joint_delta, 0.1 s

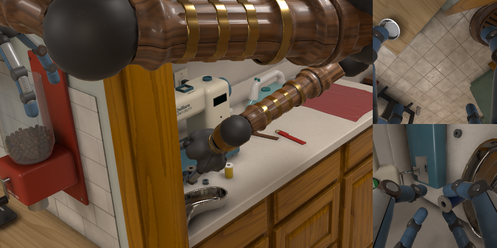R joints 16 53 -103 91 2 -83 -39, 736 71 165, 76 -9 -64, -38 74 -55, 46, tips 0 -32 179, 33 0 179, 0 33 178, -33 0 179. L joints 79 98 -77 89 98 -103 102, 610 629 608, 0 0 -100, 0 -100 0, 195, tips 0 110 179, 110 0 179, 0 -110 179, -110 0 179. Torso joints 654. Camera -307 1001 953, 67 -60 -43, -69 -72 -8

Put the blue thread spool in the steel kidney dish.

R492482492466483527513485i496503498m502496499r500500500
